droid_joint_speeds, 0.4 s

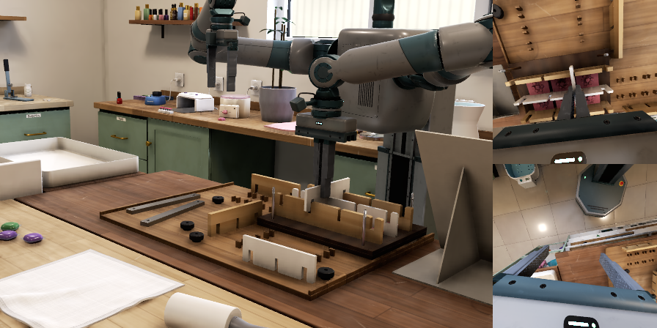R joints 91 45 -60 123 -71 115 -98, 468 -231 274, 0 0 -100, 0 100 0, 128. L joints 115 64 -122 118 -85 77 70, 507 381 96, 0 0 -100, 33 -94 0, 5. Torso joints 704. Base. Camera 1249 1432 425, -46 -87 -21, -89 46 3

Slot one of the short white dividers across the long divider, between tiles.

[0.00, 0.00, 0.00, 0.00, 0.00, 0.00, 0.00, 0.00, -0.08, -0.01, -0.01, 0.00, -0.06, -0.06, 0.02, 1.00, 0.000, 0.000, 0.000, 0.000]
